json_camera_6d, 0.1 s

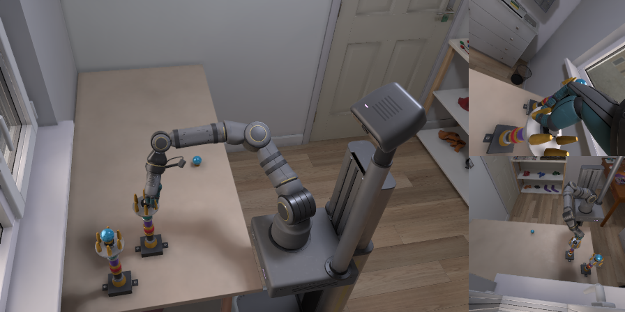R -268 160 1489, -6 71 70, -30 66 -69, 1, tips 14 30 104, 13 48 105, 5 37 53. Base. Camera 1453, 5 -71 -70
{"arm": {"position": [-0.268, 0.160, 1.489], "rotation": [0.953, 0.248, -0.176, -0.298, 0.658, -0.691], "gripper": 0.001, "thumb": [0.014, 0.030, 0.104], "index": [0.013, 0.048, 0.105], "middle": [0.005, 0.037, 0.053]}, "base": [0.000, 0.000, 0.000]}

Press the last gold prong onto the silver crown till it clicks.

{"arm": {"position": [-0.268, 0.169, 1.498], "rotation": [0.953, 0.246, -0.177, -0.298, 0.660, -0.690], "gripper": 0.000, "thumb": [0.018, 0.061, 0.086], "index": [0.021, 0.018, 0.086], "middle": [0.005, 0.038, 0.054]}, "base": [0.000, 0.000, 0.000]}
